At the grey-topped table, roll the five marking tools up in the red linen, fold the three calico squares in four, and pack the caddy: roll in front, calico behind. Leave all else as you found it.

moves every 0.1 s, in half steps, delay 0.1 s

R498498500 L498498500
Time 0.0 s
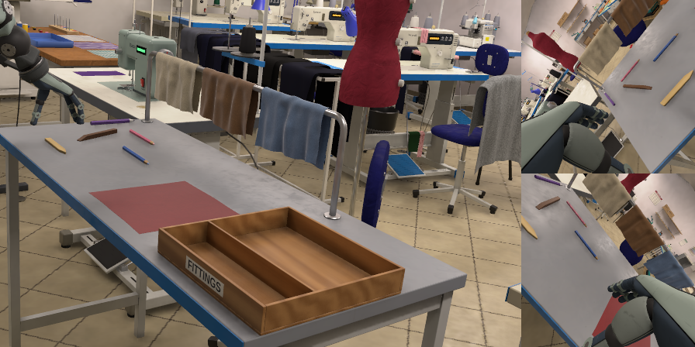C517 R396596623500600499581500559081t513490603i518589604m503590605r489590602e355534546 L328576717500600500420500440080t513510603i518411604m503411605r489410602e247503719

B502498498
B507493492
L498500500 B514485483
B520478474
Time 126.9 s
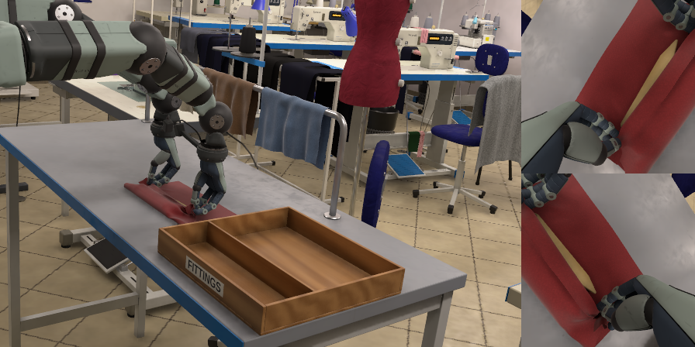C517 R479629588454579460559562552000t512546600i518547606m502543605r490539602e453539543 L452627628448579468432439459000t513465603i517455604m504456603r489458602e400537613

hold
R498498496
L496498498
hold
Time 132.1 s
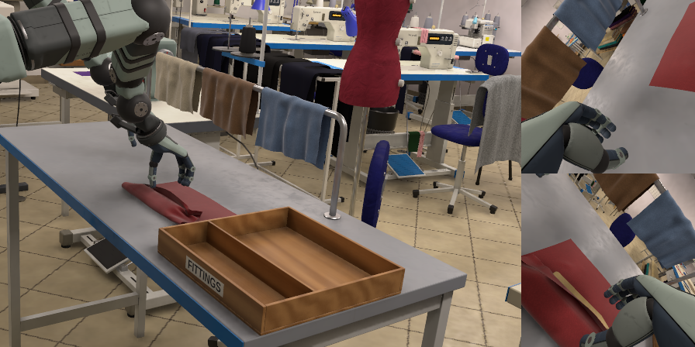C517 R461621603500600500581500559061t513503605i518576606m503576605r489576602e455526539 L437615669500600500407500464025t513479604i518442605m503441605r489440602e366517642

R486534503t500493500i500507500m500507500r500507500 L491502513i500499500
R494532499t500490500i500510500m500510500r500510500 L493502507
R500528498t500490499i500510499m500511500r500510500 L496502502
R500522496r500507500
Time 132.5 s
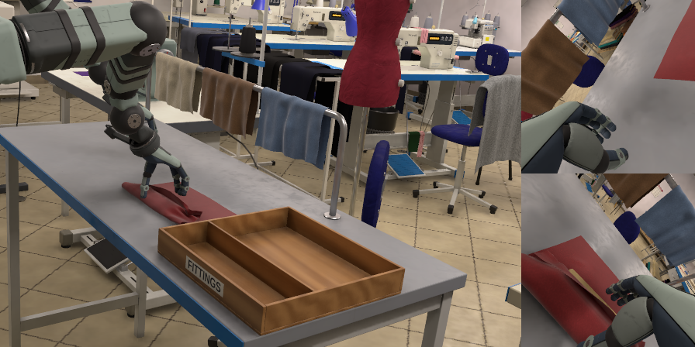C517 R460628603500600500581500559080t512493604i518586605m503586605r489586603e454532542 L436615671500600500407499464026t513480604i518441605m503441605r489441602e365518643

R498514498t500496499 L498500498
R498506498
hold
hold
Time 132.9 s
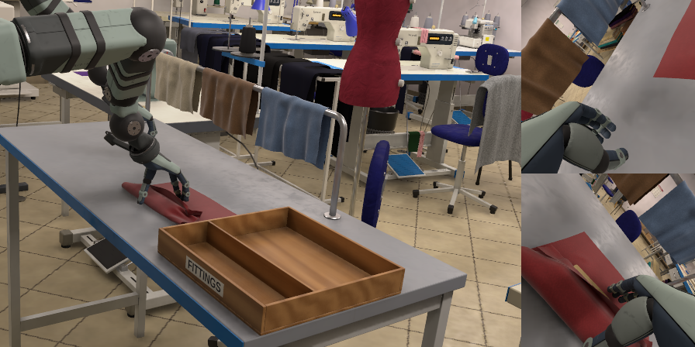C517 R459630603500600500581500559081t512489603i518587605m503590605r489590603e454533542 L436616672500600500407500464026t513480604i518441605m503441605r489441602e365519643

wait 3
R502498498 L502498496
hold
L500498496
hold
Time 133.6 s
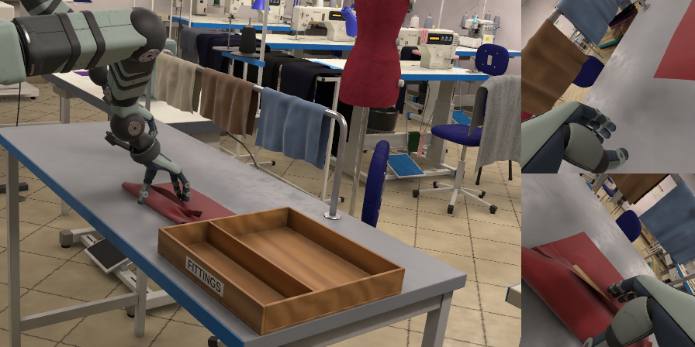C517 R460630603500600500581500559081t512489603i518587605m503590605r489590603e454533542 L436616671500600500407500464026t513480604i518441605m503441605r489441602e366519643

hold
R498500496
R500502496
R500504496
R500504498t500502501i499500500m500498500r500499500
R496502496t500504501i500498501m500499500r500498500
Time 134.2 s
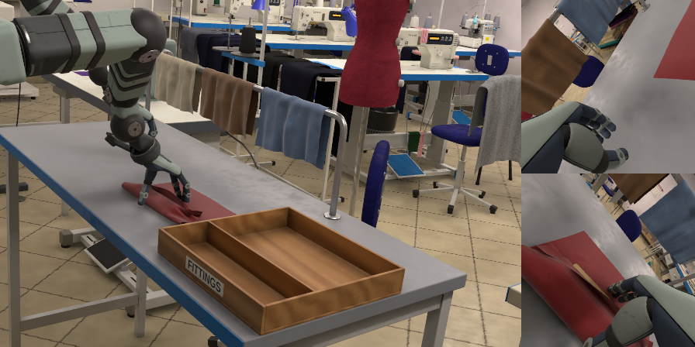C517 R460631603500600500581500559081t512489603i518587605m503590605r489590603e454534542 L436616671500600500407500464026t513480604i518441605m503441605r489441602e366519643

Rt500506502i500497501m500498500r500496500
R495498493t500501500i500498500m500497500r500498500
R495498493t500504501i500499500m500499500r500496500
R495498493t500508501i500498500m500498500r500496500
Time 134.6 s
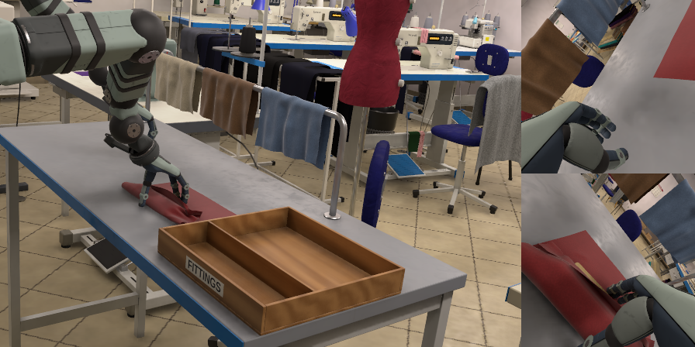C517 R459631603500600500581500559080t513494604i518584606m503587605r489586603e454534542 L436616671500600500407500464026t513480604i518441605m503441605r489441602e366519643

R494498495t500503500m500497500r500498500
R494498495t500501500i500497500m500495500r500497500
R495498493t500500499i500496500m500495500r500497500
R495498493m500495500r500496500
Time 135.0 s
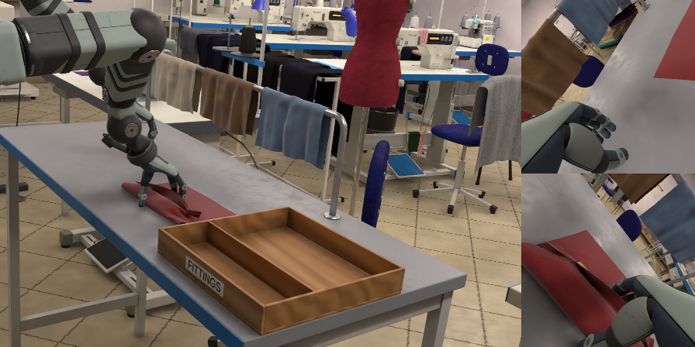C517 R458631602500600500581500559073t513498605i518582606m503584605r489583603e454533542 L436616671500600500407500464026t513480604i518441605m503441605r489441602e366519643

R495500493t500504500i500499500m500499500r500496500
R494500495t500508500i500497500m500498500
R495500493m500498500r500496500
R495498493t500507500i500496500m500497500r500496500
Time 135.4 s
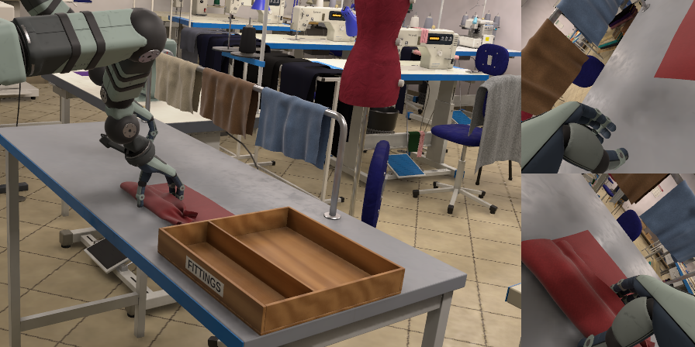C517 R457631601500600500581500559064t513503605i517579606m503581605r489579602e454533542 L436616671500600500407500464026t513480604i518441605m503441605r489441602e366519643

R495498493t500506500i500495500m500496500r500495500
Rt500505500i500495500m500495500r500495500
R494498495t500505500i500495500r500495500
Rt500506500i500495500m500496500r500499500
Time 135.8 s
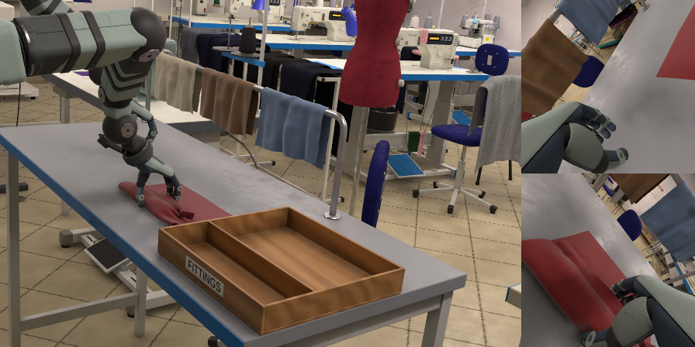C517 R456631601500600500581500559056t513507605i517575605m503576605r489574602e454533542 L436616671500600500407500464026t513480604i518441605m503441605r489441602e366519643

R498500496
Ri500495500
Rt500507500
Ri500496500m500497500
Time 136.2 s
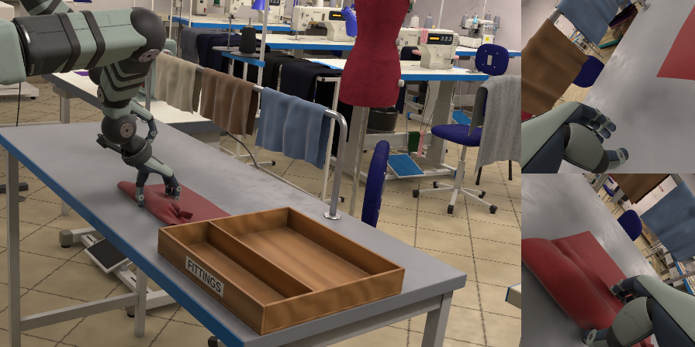C517 R456631601500600500581500559049t513511605i517571605m503573605r489574602e454533542 L436616671500600500407500464026t513480604i518441605m503441605r489441602e366519643

Rm500497500
Rm500497500
Rm500497500
hold
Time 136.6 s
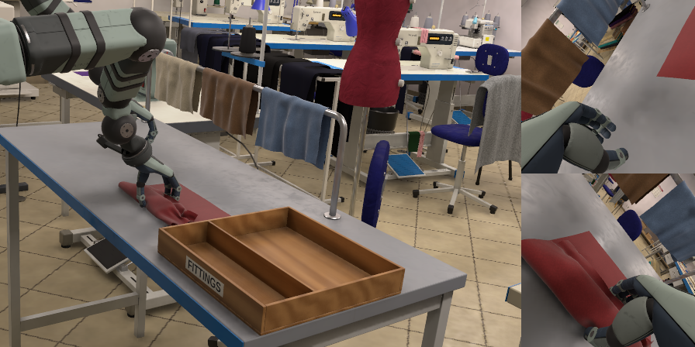C517 R456631601500600500581500559045t513513605i517569605m503571605r489574602e454533542 L436616671500600500407500464026t513480604i518441605m503441605r489441602e366519643

Rt499500500
hold
Li500501500
L505498488
L514500477
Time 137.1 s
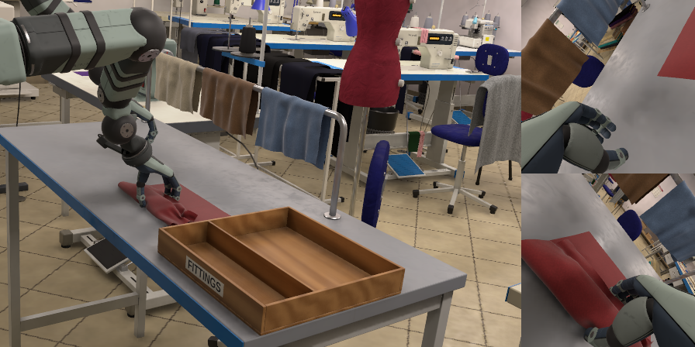C517 R456631601500600500581500559045t512512605i517569605m504569605r489574602e454533542 L436616671500600500407500464026t513480604i518441605m503441605r489441602e366519642

L528502463502498498500
L537504451502496498500
L541502448
L539504448500498498500
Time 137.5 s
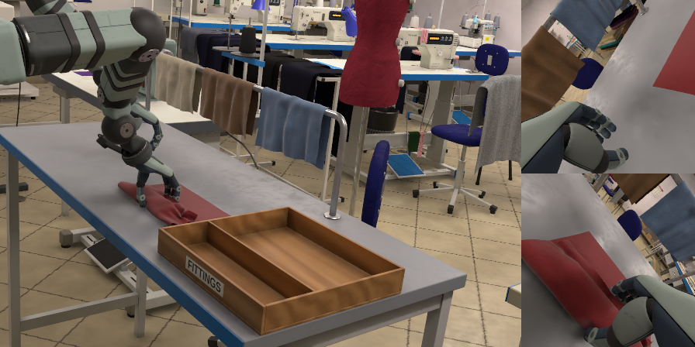C517 R456631601500600500581500559045t512512605i517569605m504569605r489574602e454533542 L443617663501600500407501462026t513480604i518442605m503441605r489441602e372519639

L539504446500498498500
R498498498 L539504446500496500500m500501500r500501500e536514479
L541502448502496498500t500497500i500502500
L541504446t500500501i501500500
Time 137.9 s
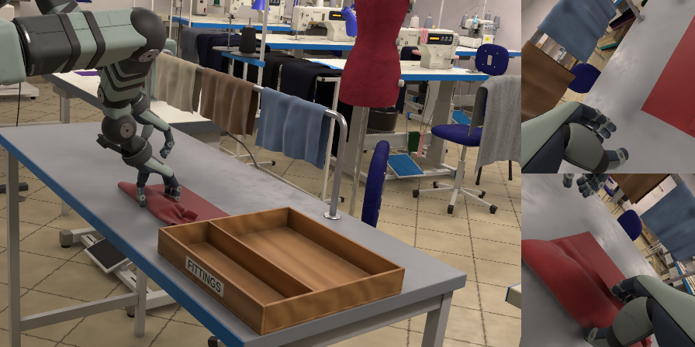C517 R456631600500600500581500559044t512512605i517569605m504569605r489574602e454533542 L452618652502600500408502460026t513480604i518442605m503442605r489441602e380520634

L539506448500498498500i501500500
L537510447t500501500i500499500
L531516453
L526520460
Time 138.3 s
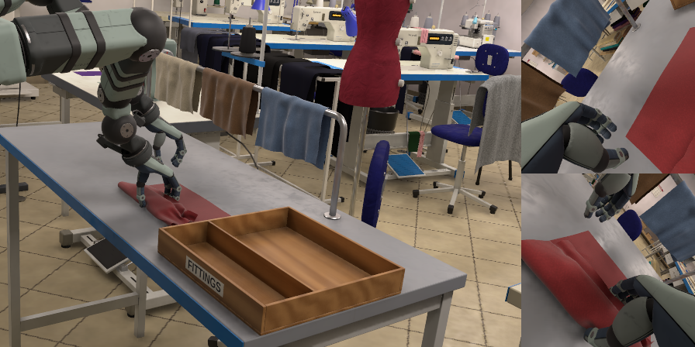C517 R456631600500600500581500559044t512512605i517569605m504569605r489574602e454533542 L461620641503600501409503459025t513480605i518442605m504442605r489441602e387523628

L517526473
L508528485
L501524494
L498518498
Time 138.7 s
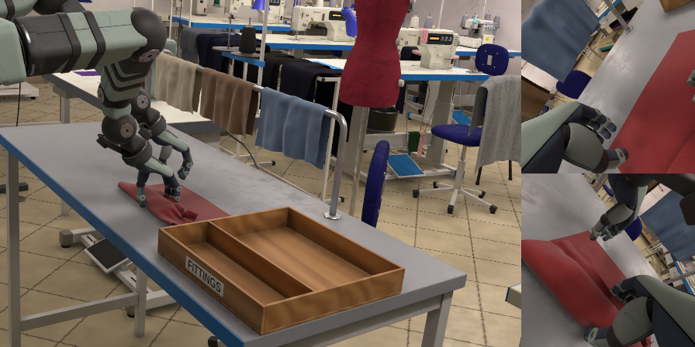C517 R456631600499600500581500559044t512512605i517569605m504569605r489574602e454533542 L464626637503600501409503459025t513480604i518442605m504442605r489441602e391528626

hold
L498502500
hold
hold
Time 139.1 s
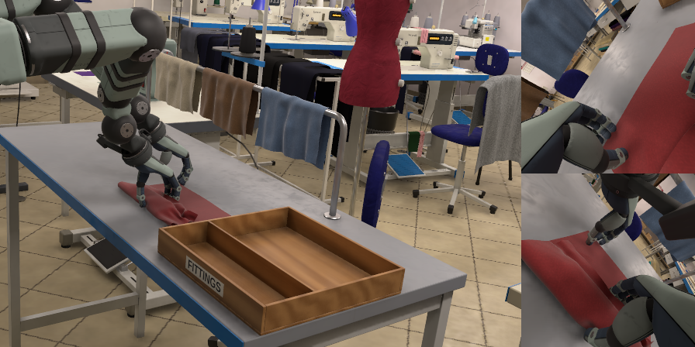C517 R456631600500600500581500559044t512512605i517569605m504569605r489574602e454533542 L464628637503600501409503459025t513480604i518442605m504442605r489441602e391529626

hold
hold
hold
L498498500
hold
L498498500
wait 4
L498504498
L500510500
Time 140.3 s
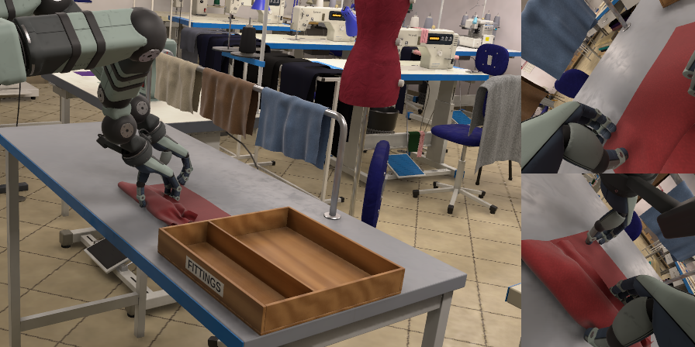C517 R456631600500600500581500559044t512512605i517569605m504569605r489574602e454533542 L464628637503600501409503459025t513480604i518442605m504442605r489441602e391530626

L500512500
L498510498
L496512498t500499500
L498510498
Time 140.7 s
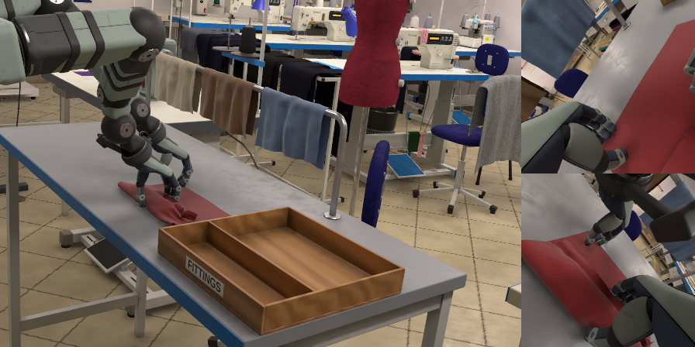C517 R456631600500600500581500559044t512512605i517569605m504569605r489574602e454533542 L464629637503600501409503459025t512480604i518442605m504442605r489441602e391531626

L498508498
hold
hold
L496506498
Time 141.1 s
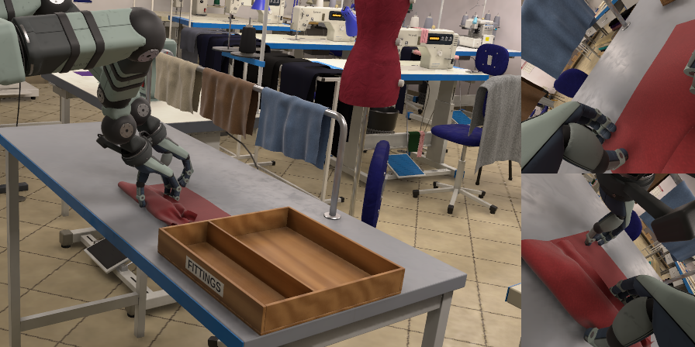C517 R456631600500600500581500559044t512512605i517569605m504569605r489574602e454533542 L464629637503600501409503459025t512480604i518442605m504442605r489441602e391531626

Lt501499501
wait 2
Lt501499500
Lt501499500
hold
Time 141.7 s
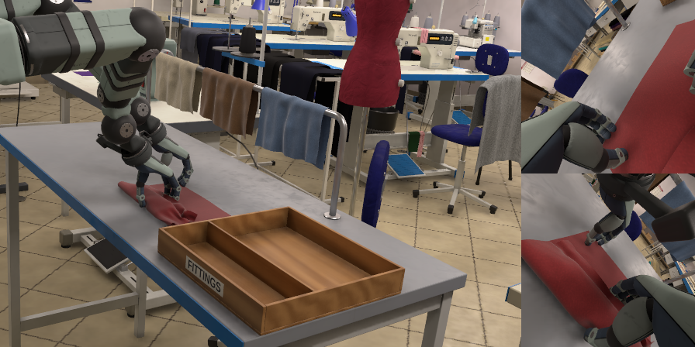C517 R456631600500600500581500559044t512512605i517569605m504569605r489574602e454533542 L464629637503600501409503459025t512480605i518442605m504442605r489441602e391531626

L496506498
R498500498t500498500i500501500m500501500r500501500
R494498495m500501500r500498500
R493498493t500494500i500504500m500504500r500499500
R493498493t500497500i500501500m500501500r500497500
R493500493t500495500i500504500m500503500r500501500
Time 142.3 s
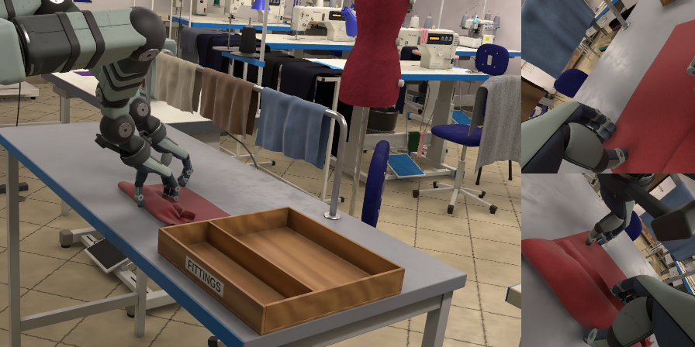C517 R455631600500600500581500559050t512509605i517571605m503571605r489573602e454533542 L464629637503600501409503459025t512479605i518442605m504442605r489441602e391531626

R491500493t500493500i500506500m500506500r500505500 Lt501499499
R490500495t500490500i500509500m500509500r500509500
R492498495t501490500i500510500m500510500r500510500
R494498495
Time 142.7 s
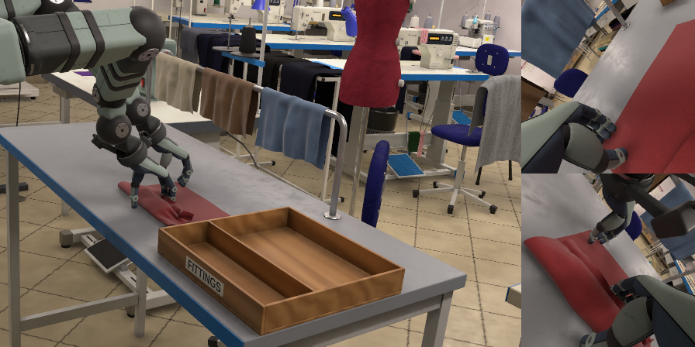C517 R453631599499600500581500559065t512500605i518578606m503578605r489579603e453533542 L464629637503600501409503459024t513479604i518442605m504442605r489441602e391531626

R494500495
R492500495 L498506498m500499500
R493500493 Lt501500501
R494498495
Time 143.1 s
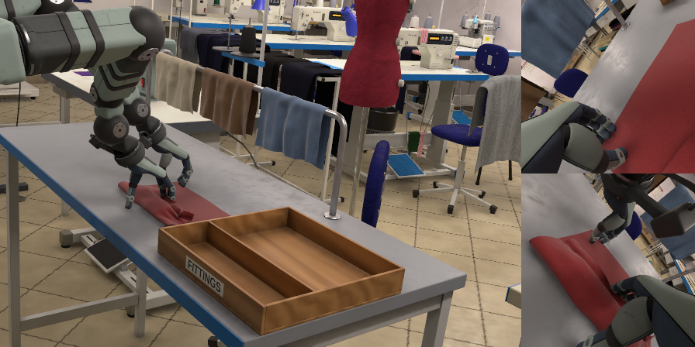C517 R452631598500600500581500559075t513496605i518584605m503583605r489583603e453533542 L464629637503600501409503459024t513479604i518442605m504442605r489441602e391531626

R494498495
R492500495
R492500495
R494500495 L496506498
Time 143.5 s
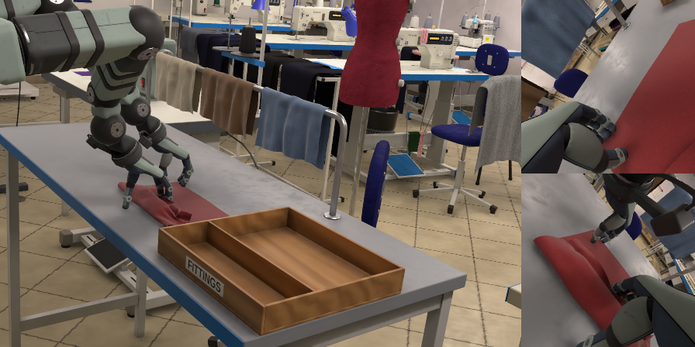C517 R451631597500600500581500559076t513496605i518584605m503583605r489583603e453533543 L464629637503600501409503459025t513479605i518442605m503442605r489441602e391531626

R494500495
R495500493i500499500
R493498493
R493498493
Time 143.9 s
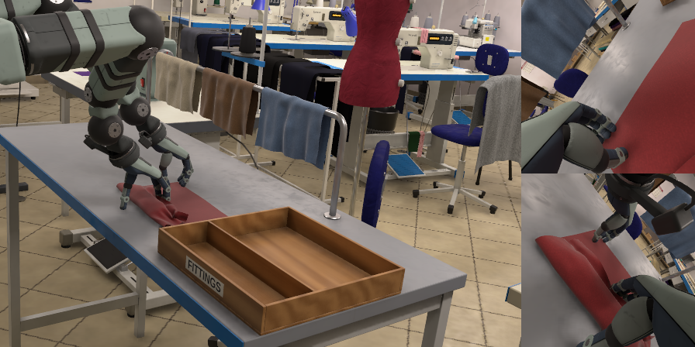C517 R450631596499600500581500559076t513496605i518584605m503583605r489583603e453532543 L464629637503600501409503459025t513479605i518442605m503442605r489441602e391531626

hold
R496500498
Lt500501500
hold
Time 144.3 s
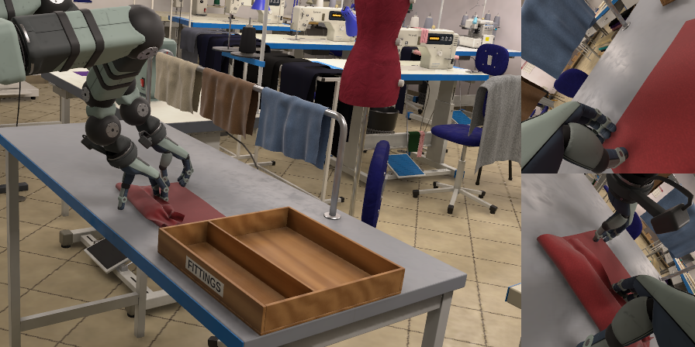C517 R449631595499600500581500559075t513496605i518584605m503583605r489583603e453532543 L464629637503600501409503459025t513479605i518442605m503442605r489441602e391531626

hold
hold
hold
R498500500
hold
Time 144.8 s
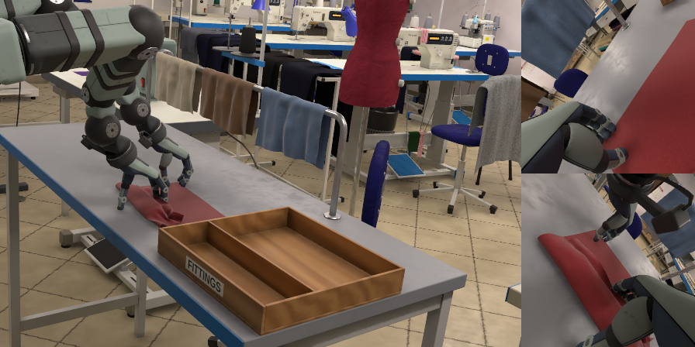C517 R449631595499600500581500559075t513496605i518584605m503583605r489583603e453532543 L464629637503600501409503459025t513479604i518442605m503442605r489441602e391531626

hold
R506486503t500499500m500501500r500501500
R511472507t500501500i500498500m500498500r500499500
R518460506i500499500m500499500r500496500
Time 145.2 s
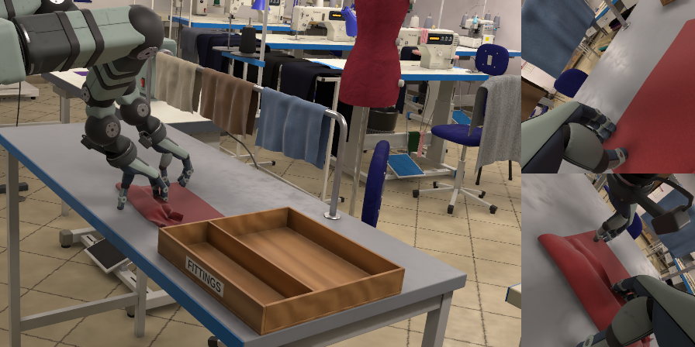C517 R450629596499600500581500559076t513495605i518583605m503584605r489584603e453530542 L464629637503600501409503459025t513479604i518442605m503442605r489441602e391531626

R520454500t500506501i500497501m500498500r500494500e510474481 Lt500501501
R522456496t500501499i500498500m500497500r500499500e515476473
R526466497t500503499i500496500m500495500r500498500
R532482497m500495500r500496500
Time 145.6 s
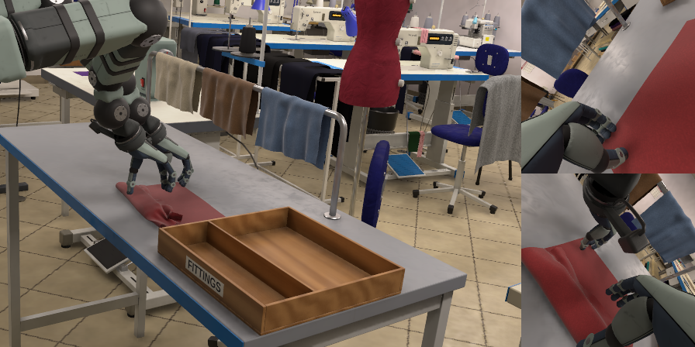C517 R454620596500600500581500559069t513499605i517580606m503581605r489580603e455525537 L464629637503600501409503459025t513479605i518442605m503442605r489441602e391531626

R539494496500498498500t499504500i500497500m500495500r500496500
R541500496t499506500i500496500m500495500r500496500
R545502496500498500500t500506500i500495500m500495500r500496500 Lt500501500
R545502496500496500500t500505500m500495500r500496500
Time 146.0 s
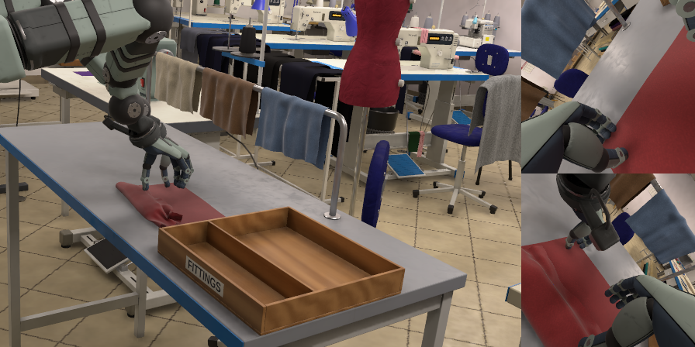C517 R463619596500600500580500560059t512503604i517576606m503575605r489576603e458524533 L464629637503600501409503459025t513479605i518442605m503442605r489441602e391531626

R543504494t500505500i500496500m500495500r500496500
R543502494t500505500i500496500m500495500r500495500
R543504496502498500500t500505500i500495500m500495500
R543504496t500505500m500495500r500495500
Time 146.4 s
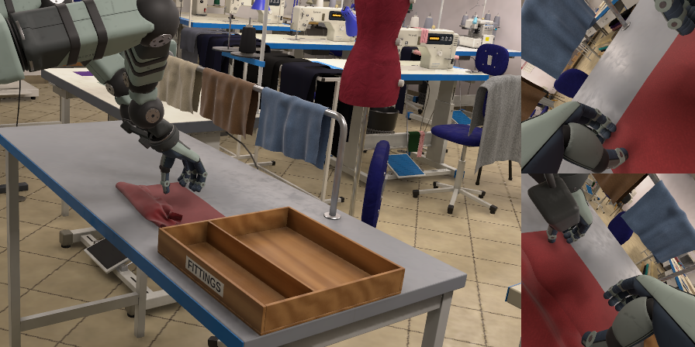C517 R472620595500600500579500561048t513509604i517571606m504569605r489570603e461525528 L464629637503600501409503459025t512479605i518442605m503442605r489441602e391531626

R545502496500498498500t500504500i500495500m500495500r500495500
R545502496500496498500t500504500i500495500m500495500r500495500 Lt501501500
R541506496t500504500i500495500m500495500r500495500
R537514496t500504500i500494500m500495500r500494500
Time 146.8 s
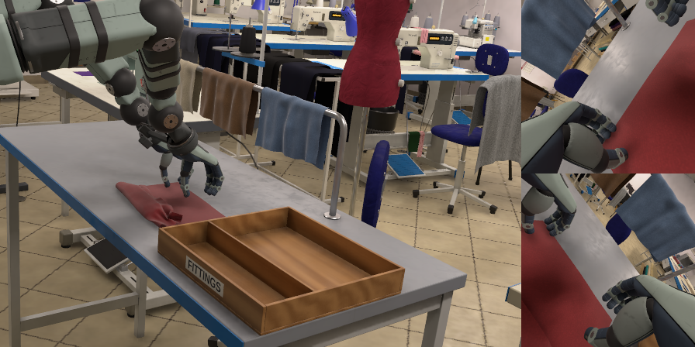C517 R482621594501600500578499563038t513514604i517565606m504563605r489564603e463527525 L464629637503600501409503459025t513479605i518442605m503442605r489441602e391531626

R532524497t500504500i500494500
R520528500t500504500
R508530501t500501500i500499500m499500500
R502526500t500504499i500497499m500498499
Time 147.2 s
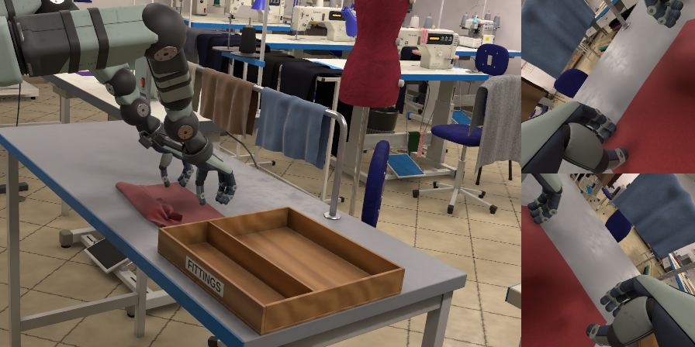C517 R488626594501600500578499563028t513518604i517559606m504559605r489559603e464531526 L464629637503600501409503459025t513480604i518442605m503442605r489441602e391531626

R500518500t500501500i500499500m500499500
Rt500501500i500498500
Rt500505499i500497499m500499500
R498498500t500501500i500501500m500501500
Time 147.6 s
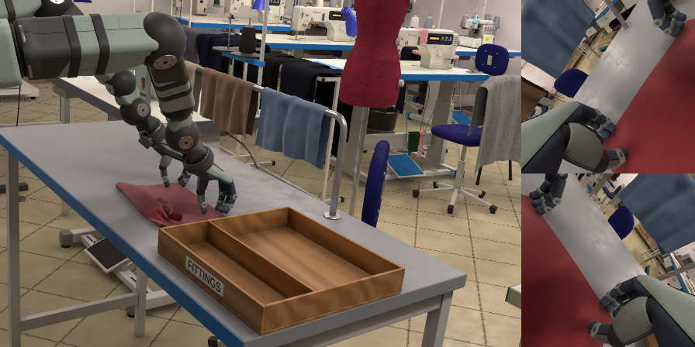C517 R488630594501600500578499563025t513520604i517557605m503558605r489559603e464533527 L464629637503600501409503459025t513480604i518442605m503442605r489441602e391531626

hold
R498500500
R498506500
R496512498 L496508498500500502500
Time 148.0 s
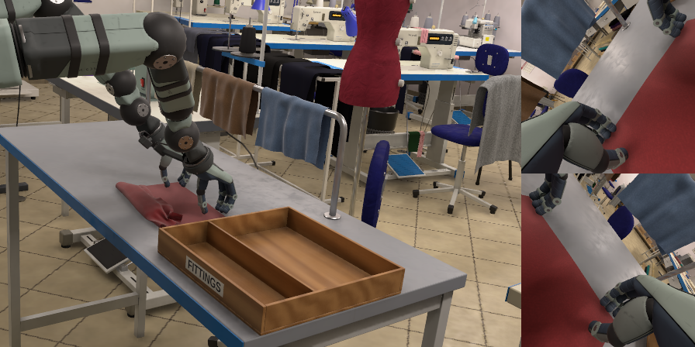C517 R488630594501600500578499563025t513521604i517558605m503559605r489559603e464534527 L464629637503600501409503459025t513479604i518442605m503442605r489441602e391531626

R496512498
R496512498
R498512498
hold
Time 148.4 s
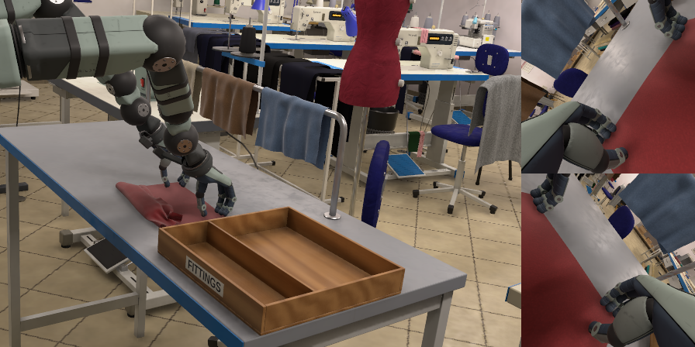C517 R488631594501600501578498563025t512521604i517558605m503559605r489559603e464535527 L464629637502600501409502459024t513479604i518442605m503442605r489441602e391531625

R498510498i501500500
Ri501499500r500498500 L498508500498500502500
R498508496t501504500i500497500m500499500r500495500 L498510500
Rt501506499i500496499r500494500 L498508498500500500500
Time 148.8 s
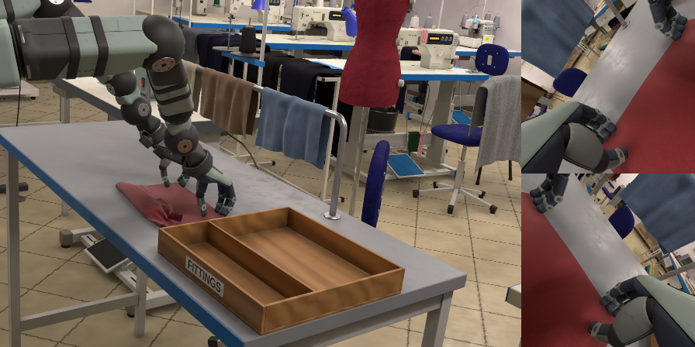C517 R488631594501600501578499563025t512521604i518557605m503558605r489557603e464535527 L464629637502600500409501459025t513479604i518442605m504442605r489441602e391531625

Rt501506499m500498500 L496508498
R498508498r500497500
Rt500501500
R496506498t500499501i500500501
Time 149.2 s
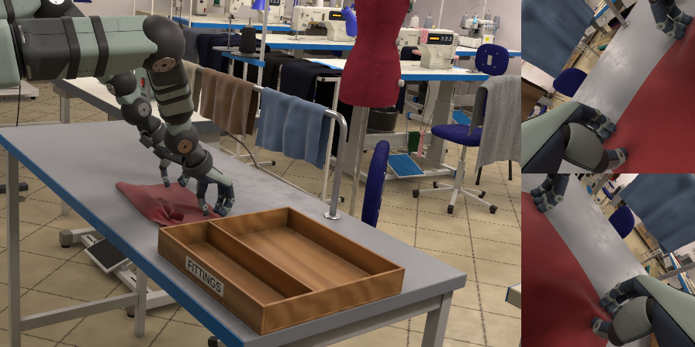C517 R488632594501600501578499563017t513526603i518554604m503556605r489553603e464535527 L464629637502600500409502459025t513479604i518442605m504442605r489441602e391531625

Rt500498501i500501501
Rr500499500
Rr500498500 Lt500500501i500501500m500501500r500501500
Rr500500499 Lt500497500i500502500r500504500
R496508496t500497501r500503500 L494508497498500502500t501491498i500505499m500502499r500506500
R494508495m500499500r500505500 Lt501485496i500508498m500504499
